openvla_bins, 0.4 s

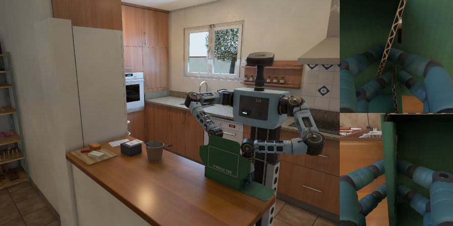R 269 337 1404, -1 97 24, 71 18 -69, 4, tips 19 -15 129, 19 6 127, -19 6 127, -19 -14 129. L 411 389 1260, 0 97 23, 69 17 -70, 0, tips 19 -7 123, 19 -21 129, -19 -8 128, -19 8 129. Base. Camera 1627, -1 -97 -23

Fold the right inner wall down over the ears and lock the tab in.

125 127 130 116 131 114 0 128 130 127 128 123 126 128 124 126 128 131 126 128 128 128 128 128 128 0 128 128 128 128 128 128 128 128 128 128 128 128 128 128 128
